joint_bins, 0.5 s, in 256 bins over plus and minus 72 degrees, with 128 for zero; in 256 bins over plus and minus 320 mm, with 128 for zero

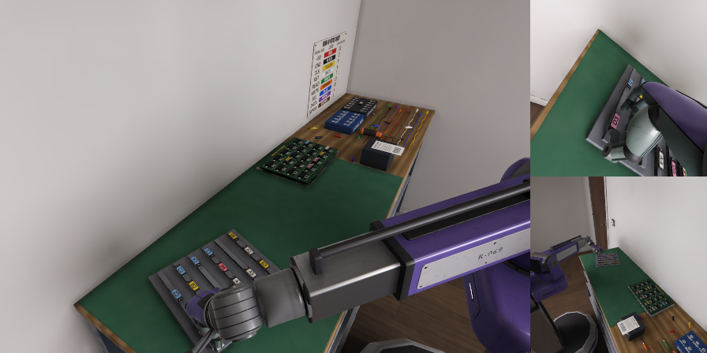R joints -37 81 126 -37 -70 73, 628 319 25, -2 -4 -100, 89 -45 0, 18, tips 17 22 105, 17 74 105, 7 36 87, -9 32 78, -19 32 70. Torso joints 674. Base. Camera 393 607 654, 30 -78 -55, -93 -37 2

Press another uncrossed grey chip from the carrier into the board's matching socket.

128 126 129 128 129 129 49 128 128 128 128 128 128 128 128 128 128 128 128 128 128 128 128 128 128 128
